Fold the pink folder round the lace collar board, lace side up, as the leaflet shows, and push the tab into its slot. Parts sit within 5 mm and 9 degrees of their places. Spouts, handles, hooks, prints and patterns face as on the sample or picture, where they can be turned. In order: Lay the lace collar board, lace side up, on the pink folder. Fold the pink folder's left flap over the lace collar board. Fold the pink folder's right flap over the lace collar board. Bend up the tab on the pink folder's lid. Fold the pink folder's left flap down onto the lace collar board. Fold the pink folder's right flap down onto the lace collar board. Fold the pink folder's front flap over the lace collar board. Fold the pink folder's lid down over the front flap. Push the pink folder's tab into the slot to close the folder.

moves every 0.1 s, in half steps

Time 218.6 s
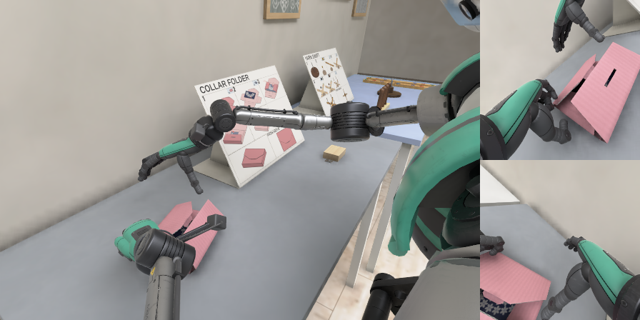C528 R459600398485597482403490523096t515471613i521622613m504623615r487623611l471618591e572566422 L459617357486595529560531427030t516484607i516422607m506457574r490460566l479461560e499565243

R468494448
R476504458
R487504477
hold
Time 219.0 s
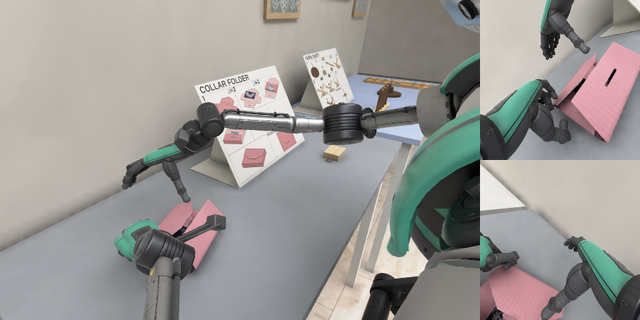C528 R454600389485597482403490523096t515471613i521622613m504623615r487623611l471618591e566566417 L458618357486595529560531427030t516484607i516422607m506457574r490460566l479461560e499565243

hold
R500500500
Li500501501
hold
hold
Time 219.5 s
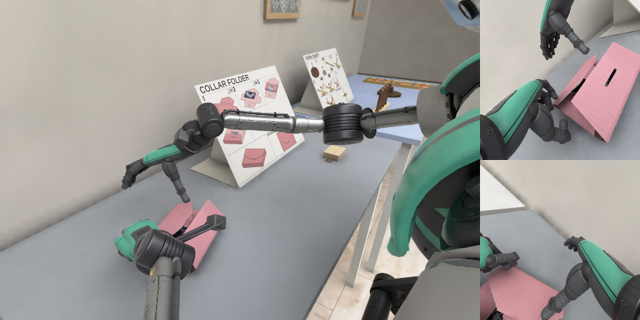C528 R454600389485597482403490523096t515471613i521622613m504623615r487623611l471618591e566566416 L458617357486595529560531427030t516484607i516422608m506457574r490460566l479461560e499565243

hold
R497518499500502500500
R495534498500504500500e498506494
R499534498
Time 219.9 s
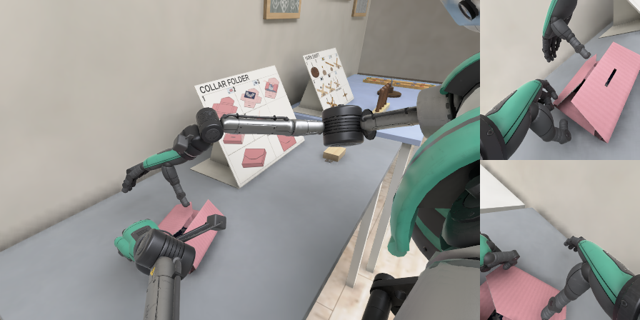C528 R453604388485597482404490524096t515471613i521622613m504623615r487623611l471618591e566567416 L459617357486595529560531427030t516484607i516422608m506457574r490460566l479461560e499565243

R506520498
R506510500
L500498500
R500500500 L501488496
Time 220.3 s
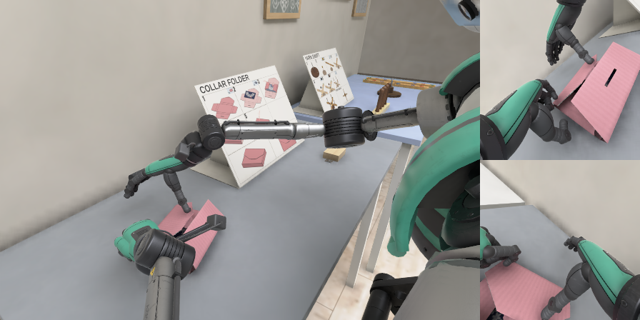C528 R454606388485597482404489525096t515471613i521622613m504623615r487623611l471618591e567568416 L459617357487595529561531427029t516484607i516422608m506457574r490460566l479461560e499565243

L503474490502496499500i500500499
L510462486506484498500
L517460483509476497500
L518470485510476498500
